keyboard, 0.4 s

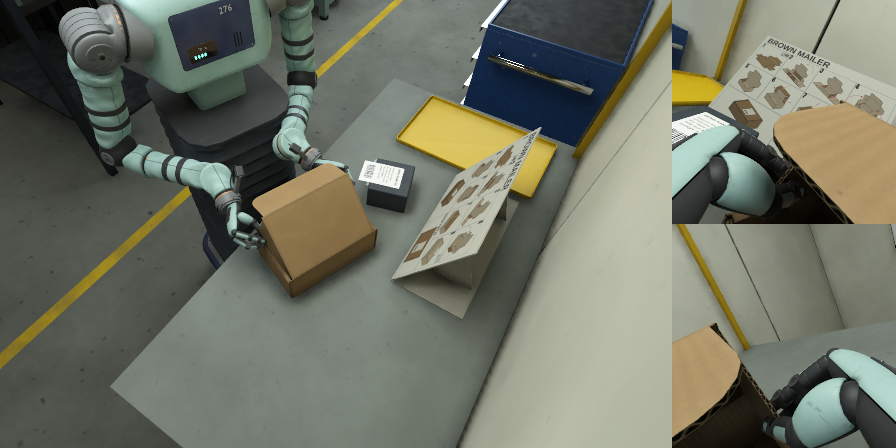R -168 845 556, 88 34 -33, -35 -1 -94, 0, tips 13 31 104, 18 45 106, 3 43 105. L 26 841 693, 28 33 -90, -95 1 -30, 0, tips 17 -38 103, 17 -48 105, 3 -47 105. Base. Camera 1773, 0 81 58, 100 -1 0

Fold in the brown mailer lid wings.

R> x1 thumb -3 -14 10 index 1 12 8 middle 0 6 4 L> f1
